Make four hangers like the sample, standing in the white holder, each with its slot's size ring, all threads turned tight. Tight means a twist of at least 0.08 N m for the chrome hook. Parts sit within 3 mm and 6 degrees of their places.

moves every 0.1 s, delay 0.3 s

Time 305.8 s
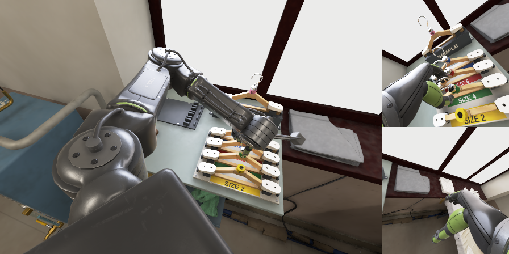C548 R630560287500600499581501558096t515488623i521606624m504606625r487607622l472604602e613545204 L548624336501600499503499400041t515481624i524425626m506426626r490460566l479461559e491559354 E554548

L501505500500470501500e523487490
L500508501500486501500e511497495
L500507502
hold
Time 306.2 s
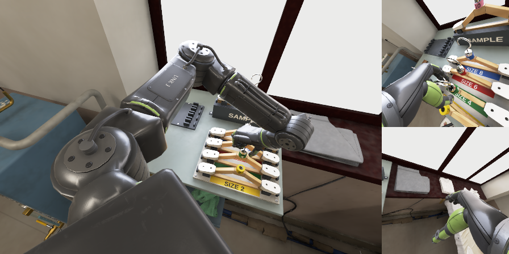C548 R630561287500600499581501558096t515488623i521606624m504606625r487607622l472604602e612545204 L549626336500600500568500427041t515481624i524425626m506426626r490460566l479461559e505550349 E554548

hold
hold
L499500499t500494500i500508500m500507500
L499502499t500488500i500514500m500513500
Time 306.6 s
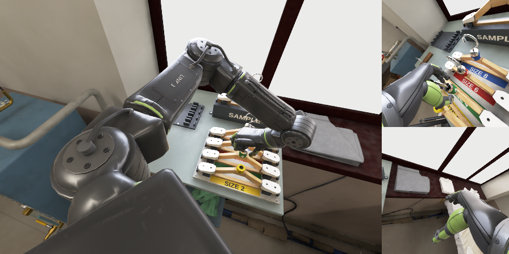C548 R630560287500600499581501558096t515488623i521606624m504606625r487607622l472604602e613545204 L549628337499600500573500432041t515481624i524425626m506426626r490460566l479461559e506551349 E554548

Lt500488500i500514500m500513500
L500499500500502499500t500490500i500508499m500506499
L499499500500517499500t500500499
L499500499500534500500t502485495i498510496m500507496r500500499l500500499
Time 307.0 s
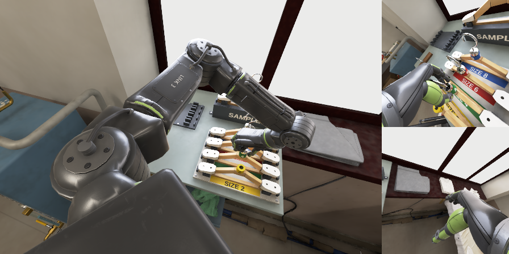C548 R630560287500600499581501558096t515488623i521606624m504606625r487607622l472604602e613545204 L549629337499600500573500432020t515472625i524437626m506437626r490460566l479461559e506551349 E554548

L499499499500546500500t503472488i497516494m500513494r500500497l500500497e484488506
L499499500500553500500t504465485i496519493m499515493
L499499500500555500500t504466485i496519492m499515493r500500497l501500497
L499499500500557500500i496521492m499515493r500500497e452500512
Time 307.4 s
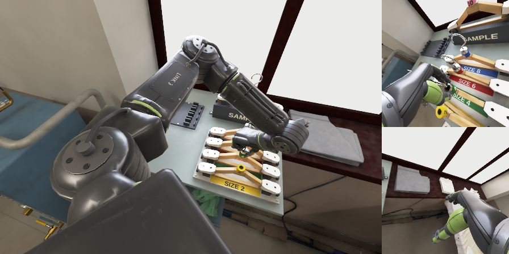C548 R630560287500600499581501558096t515488623i521606624m504606625r487607622l472604602e613545204 L549629337500600499535499406017t515470624i524438626m506439624r490460565l479461558e501548351 E554548

L499499500500556500500t503468486i497520492m500514494l501499498e441510511
L499499500500556500500t503470487m500513494r500500497l500500498
L499499501500555500500t503472489i497518494m500511495l500500498
L499499500500552500500t502475491i497516495m500510496r500499497l500500498e458493498
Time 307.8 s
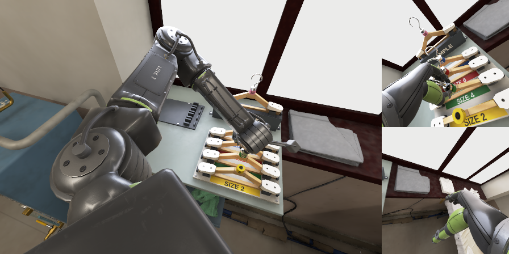C548 R630560287500600499581501558096t515488623i521606624m504606625r487607622l472604602e613545204 L549629337499600499453499412016t515469624i524438626m505440624r490460561l479460555e481548356 E554548

L499499500500544499500t502477491m500509496l500499498
L500500500499535499500t501478492i497515494e491487497
L500500500499531500500t501480493i498514495m500508497r499499498l500499499
L499499500500528501500t501481494i498513495m500507497l500499499e511476498
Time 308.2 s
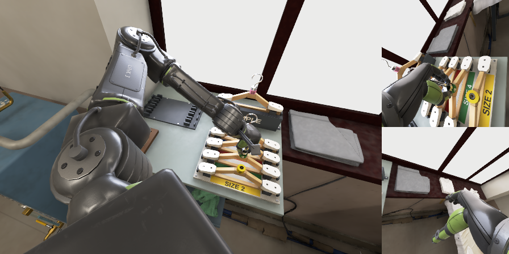C548 R630560287500600499581501558096t515488623i521606624m504606625r487607622l472604602e613545204 L550629337499600500405499470016t515470624i524438626m506440625r490459558l479460552e463546356 E554548

L500499500500524500500t501480493r500499499e511483499
L500500501500519500500t501479493i497514495m500508497r500498499e507495500
L500499501500518500500e502506501
L499499499501518500500t501483495i498511497m500506498e497517502
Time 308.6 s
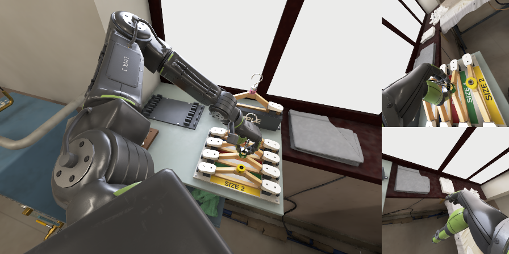C548 R630561287500600499581501558096t515488623i521606624m504606625r487607622l472604602e613545204 L550629337500600499401500512016t515470624i524438626m506440625r490458556l478459551e465538355 E554548

L499499498501518500500t501480494i498513496m499508497
L499499498500519500500t501483495i498511497m499506498e497524502
L499500499500527501500t501482494i497513496m500507497e502529503
L499499499500537500500t502480493i497513495m500507497
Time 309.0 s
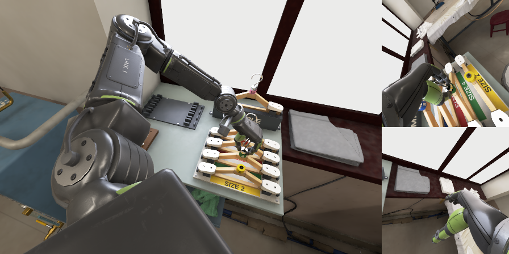C548 R630560287500600499581501558096t515488623i521606624m504606625r487607622l472604602e613545204 L550629337500600500407500538017t515470624i525438626m506439625r490457556l478458551e464543356 E554548

L500500499500543500500t502479492i497514494m500509496
L500501499500549500500
L500499498501555500500t502477492i497515495e550507499
L499499498501557500500t503474490i497517494m500511495
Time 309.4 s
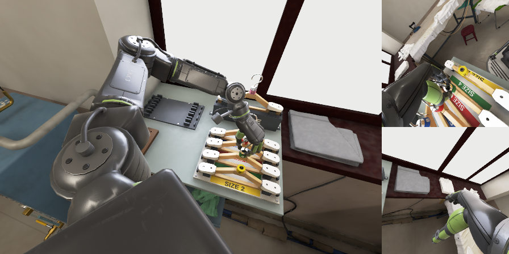C548 R630561287500600499581501558096t515488623i521606624m504606625r487607622l472604602e613545204 L550629337500600499438500578016t515470624i524438626m506440625r490457556l478458551e468553357 E554548

L499499498501557500500t503472489e553502492
L499499498501557501500t502477492i497515495m500509497
L499499499501556501500t502479493i497514495m500508497e545500487
L499499499501556500500t502477492i497515495
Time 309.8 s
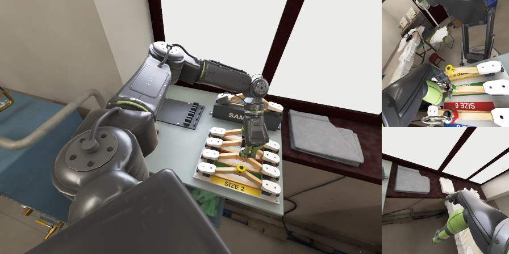C548 R630560287500600499581501558096t515488623i521606624m504606625r487607622l472604602e613545204 L550629337500600499517501598016t515470624i524438626m506440625r490457556l478458551e489555355 E554548

L499499499501556500500t502475491m499509496e533494487
L499499499501557500500t502476492
L499499499501554500500t502477492m500508496
L499499499500546501500t502478493i498514495e511492494
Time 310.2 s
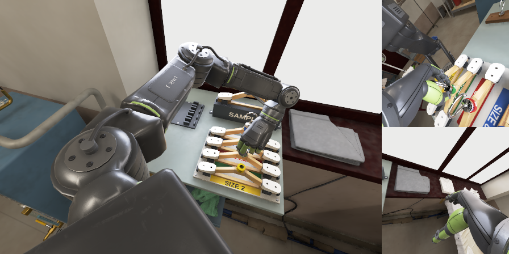C548 R630559287500600499581501558096t515488623i521606624m504606625r487607622l472604602e612544204 L550628337500600499585500552016t515470624i524438626m506440625r490457556l478458551e504553350 E554548

L499499499500534501500
L499499499500518500500t502479493m500507497
Lt501486496i498510497m500504499
hold
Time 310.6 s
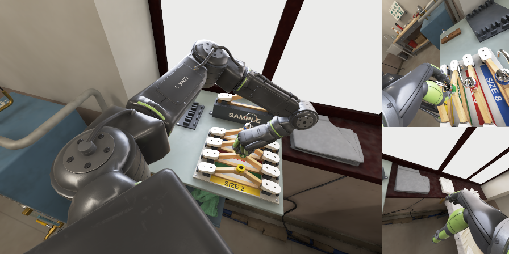C548 R630560287500600499581501558096t515488623i521606624m504606625r487607622l472604602e612545204 L549629337499600499599501486016t515470624i525439626m506440625r490457556l478458551e510551347 E554548

hold
Lt501491498i498507498m500503499
Lt500498500i500502500m500501500
Lt500501500i500499500m500499500
L500499499t500503500i500496500m500496500
L500497499t500506499i500491499m500492499r500501501l500500501
L499494499t500511500i500486499m500486500r500502504l500501504
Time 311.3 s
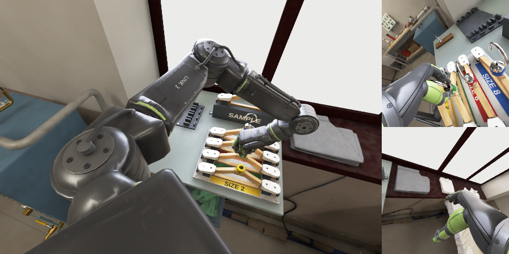C548 R630560287500600499581501558096t515488623i521606624m504606625r487607622l472604602e613545204 L549629337499600499598501481019t515472625i525438626m506439626r490457556l478458551e510550347 E554548

L499491498500498500500t500507500i499491499m500490500l500501503
L499489498500494500500m500495500r500501506l501502505
L500490498501485500500i499501500l500500503
L501492498501474500500t501499500r500500504l500500503e499499500
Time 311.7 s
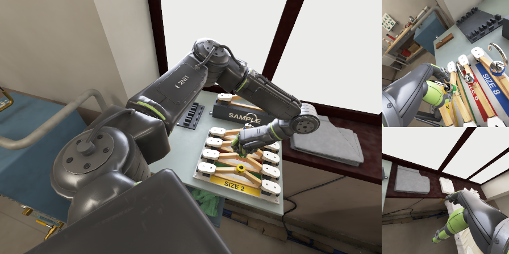C548 R630560287500600499581501558096t515488623i521606624m504606625r487607622l472604602e612545204 L549628336499600499598500481038t514480624i525426625m506428625r490459558l478459553e509550347 E554548

L501496499500461499500r500500502e497503502
L501498500500451499500r500500502l501500501e488508506
L500499501500448500500l501500501
L500499502500448500500e478507510
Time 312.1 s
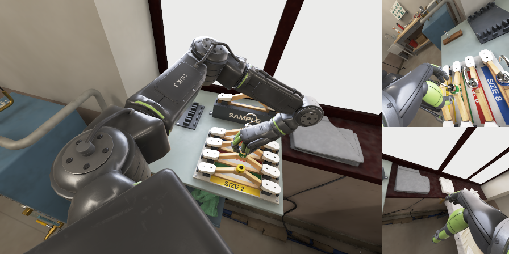C548 R630560287500600499581501558096t515488623i521606624m504606625r487607622l472604602e613545204 L550624336500600500599500511041t515481624i524426625m506425625r490459564l478460557e508549348 E554548

L500500502500447499500r500501501l500501501
L499499501500448499500e465502512
L498499501500447500500
Re500500501 L499498501500447499500e456498509
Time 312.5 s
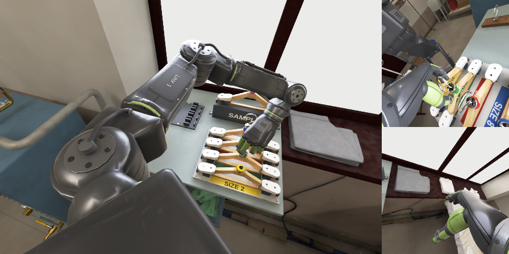C548 R630561287500600499581501558096t515488623i521606624m504606625r487607622l472604602e613545203 L551625336500600500562500579040t515480624i524426625m506425625r490459565l479460558e497553352 E554548

L498499501500447499500
Re500500500 L498499501500448499500e454495503
L498499500500449499500
L498498499500451499500
